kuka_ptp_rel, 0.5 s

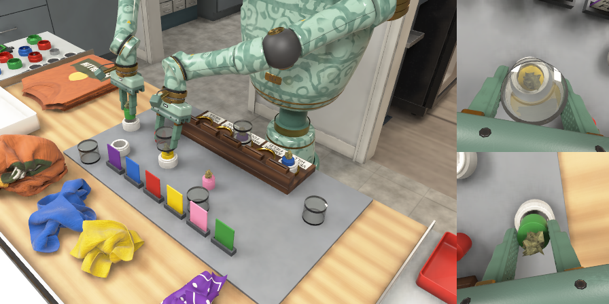R joints 81 62 -112 101 -125 66 -151, 424 -358 934, 10 0 -99, -2 -100 0, 34. L joints 78 -16 -110 57 89 -78 105, 471 -127 947, 30 0 -95, -1 -100 0, 55. Torso joints 453. Base. Camera 1089 627 1646, -61 -51 -61, -65 76 2

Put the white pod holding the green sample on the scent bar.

R: PTP_REL {A1 -3.50, A2 -2.00, A3 0.03, A4 -3.38, A5 -0.17, A6 -3.64, A7 1.20}
R: GRIP(30.8)
L: PTP_REL {A1 -5.06, A2 -2.01, A3 -1.36, A4 -6.60, A5 -3.66, A6 3.97, A7 -3.44}
L: GRIP(44.8)
